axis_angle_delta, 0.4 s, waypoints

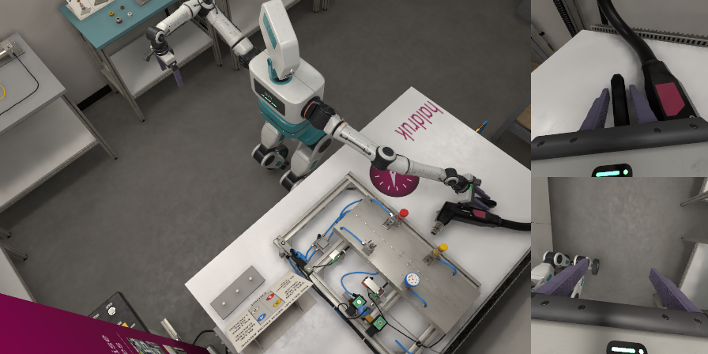R 379 -441 263, 0 0 -100, 0 -100 0, 128. L -278 960 33, -42 69 -59, 86 52 0, 42. Base. Camera 836 865 1740, -26 -36 -90, -74 67 -6

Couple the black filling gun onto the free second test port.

right position: 0.0 0.0 0.0
left position: -0.2 0.5 -1.3; rotation: 0.72 -0.21 -0.66 0.2
base: 0.1 0.0 0.0
